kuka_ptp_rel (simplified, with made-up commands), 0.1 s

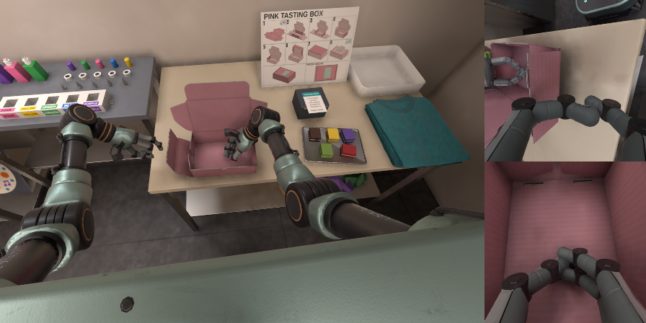R joints 29 -11 51 23 -76 3, 564 -13 17, 4 53 -85, 100 -6 1, 0, tips 0 -3 142, 12 -2 144, -12 -3 138. L joints 32 17 56 54 -98 -100, 554 240 95, -4 -64 -77, 4 76 -64, 14, tips 0 32 140, 12 18 101, -12 -16 146. Torso joints 803. Base. Camera 113 -8 747, 49 -6 -87, -13 -99 0

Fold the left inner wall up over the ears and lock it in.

R: GRIP(0.2)
L: PTP_REL {A1 1.43, A2 -0.35, A3 -5.17, A4 1.79, A5 1.25, A6 -3.00}
L: GRIP(13.2)
